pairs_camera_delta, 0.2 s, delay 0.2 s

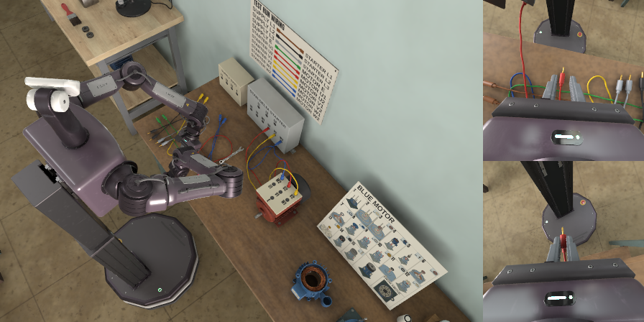R -337 165 1597, -42 65 63, -41 -76 51, 11. L -267 -18 1675, -36 73 59, -69 -63 36, 24. Base. Camera 1520, 0 -49 -87

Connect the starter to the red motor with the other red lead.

R: position x=+0 y=+0 z=-1 grip=-11 | L: position x=+0 y=+11 z=+13 | base forward=+0 left=+0 turn_left=+0.0
